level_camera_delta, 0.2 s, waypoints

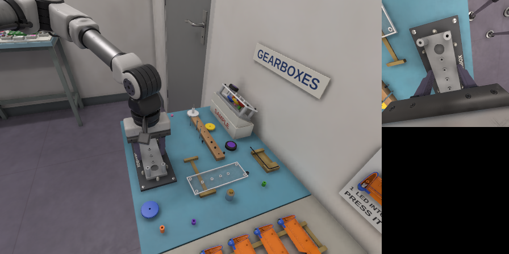R -95 419 391, 0 100 0, -94 0 -35, 55. Base. Camera 444, 3 63 78, 100 -5 0

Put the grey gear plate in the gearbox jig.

R500503500500500500494 B500500500
